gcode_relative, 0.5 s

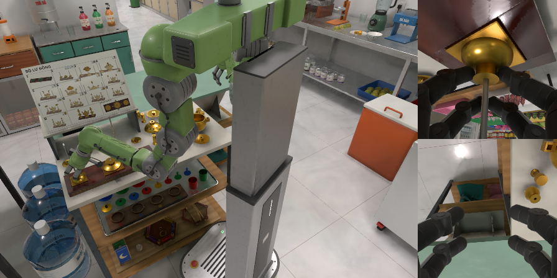R 390 -465 233, 22 -10 -97, 42 91 0, 45, tips 18 -31 147, 18 31 147, -18 30 147, -18 -31 147. L 582 369 69, 49 30 -82, -56 83 -2, 22, tips 19 17 147, 18 -21 146, -18 -7 147, -18 7 147. Base. Camera -434 659 901, 51 -61 -61, -78 -63 -3

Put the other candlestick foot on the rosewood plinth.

T1 G91 G1 X0.0 Y0.0 Z0.0 A0.0 B0.0 C0.0 S45.8
T2 G91 G1 X0.3 Y0.1 Z0.0 A0.0 B0.0 C0.0 S41.7
T2 M100 (thumb) -0.6 9.6 0.6
T2 M100 (index) 0.0 -9.3 0.7
T2 M100 (middle) 0.0 -18.8 0.0
T2 M100 (ring) 0.0 19.1 0.2
